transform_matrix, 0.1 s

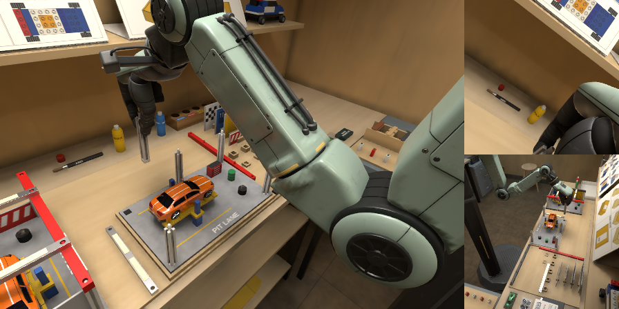R 475 -309 1032, 5 -6 -100, 63 -77 8, 0, tips 19 43 148, 21 71 149, 9 54 76, -13 51 67. Base. Camera 326 148 1292, -6 -82 -57, -100 2 8
matrix: 0.774 0.631 0.052 0.475 0.634 -0.771 -0.061 -0.309 0.002 0.080 -0.997 1.032; gripper: 0.000; thumb: 0.019 0.043 0.148; index: 0.021 0.071 0.149; middle: 0.009 0.054 0.076; ring: -0.013 0.051 0.067
base: 0.000 0.000 0.000

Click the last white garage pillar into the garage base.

matrix: 0.768 0.638 0.059 0.503 0.641 -0.765 -0.064 -0.279 0.004 0.087 -0.996 1.003; thumb: 0.021 0.054 0.145; index: 0.023 0.060 0.146; middle: 0.008 0.054 0.076
